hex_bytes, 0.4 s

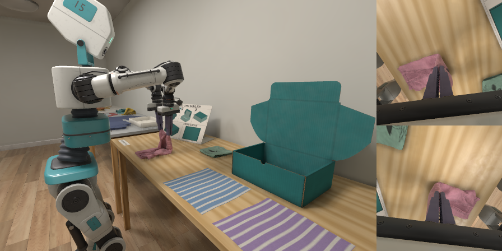R -115 270 1112, -2 99 11, -73 6 -68, 3. L -181 262 1212, 10 99 -6, 91 -6 40, 4. Base. Camera 405, 0 20 98, 100 0 0

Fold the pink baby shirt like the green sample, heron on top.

84769E80F800800800FFF83C966813800800800F47683800800
